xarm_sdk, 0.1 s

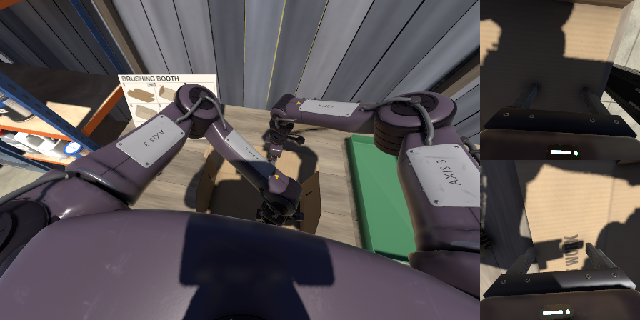R 531 -60 38, -5 0 -100, -100 -2 5, 101. L 241 -65 15, 0 0 -100, -100 -2 0, 90. Base. Camera 122 14 680, 49 9 -87, 19 -98 0
right.set_servo_cartesian([531.0, -60.2, 38.4, 177.4, 0.0, -89.0])
right.set_gripper_position(783)
left.set_servo_cartesian([241.1, -64.7, 14.7, 180.0, 0.0, -89.0])
left.set_gripper_position(696)
base.move(0.0, 0.0, 0.0)

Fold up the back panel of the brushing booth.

right.set_servo_cartesian([520.4, -60.4, 63.6, 176.4, 0.1, -88.8])
right.set_gripper_position(772)
left.set_servo_cartesian([241.5, -64.7, 4.4, 179.8, -0.1, -89.0])
left.set_gripper_position(697)
base.move(-0.1, -0.2, 0.0)
